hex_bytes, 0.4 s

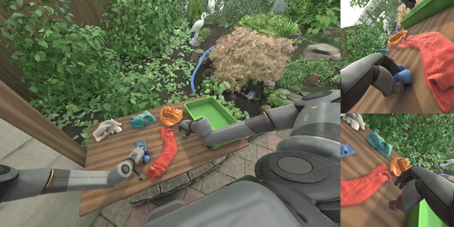R 86 613 396, 0 100 -1, -42 1 91, 45, tips 16 16 124, 26 77 125, 6 78 125, -15 78 121. L -174 723 289, 4 97 22, -25 23 -94, 23, tips 17 -30 122, 26 -69 124, 6 -70 124, -14 -69 121. Base. Camera 747, 0 73 68, 100 0 0

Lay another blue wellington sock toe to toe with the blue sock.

80080080080080080087D80080080080080080080080080080080080080A7B77E05E6808807FFF7FE7DA7F48018217FF8008207FE80482F7FD800800800
